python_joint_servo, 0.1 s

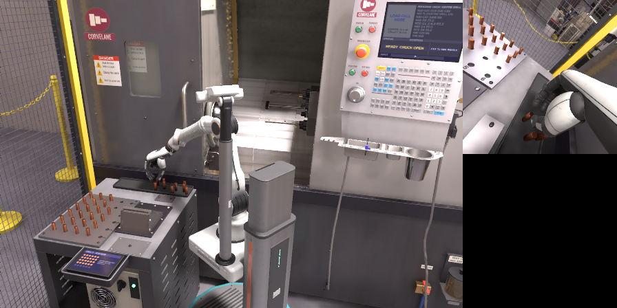R joints 2 5 114 36 40 -81, 623 92 934, 7 5 -100, 81 58 9, 18, tips 21 47 176, 34 86 178, 9 86 178, -14 57 94, -30 56 85. Torso joints 411. Base. Camera -1005 972 1863, 68 -61 -40, -66 -75 1
arm.servo_j([0.034, 0.092, 1.991, 0.632, 0.692, -1.419])
arm.gripper.move(0.018)
arm.move_thumb(0.021, 0.047, 0.176)
arm.move_index(0.034, 0.086, 0.178)
arm.move_middle(0.009, 0.086, 0.178)
arm.move_ring(-0.014, 0.057, 0.094)
arm.move_little(-0.030, 0.056, 0.085)
torso.move(0.411)
base.move(0.000, 0.000, 0.000)

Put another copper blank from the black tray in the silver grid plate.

arm.servo_j([0.027, 0.104, 2.032, 0.710, 0.634, -1.478])
arm.move_index(0.034, 0.085, 0.178)
arm.move_middle(0.009, 0.085, 0.178)
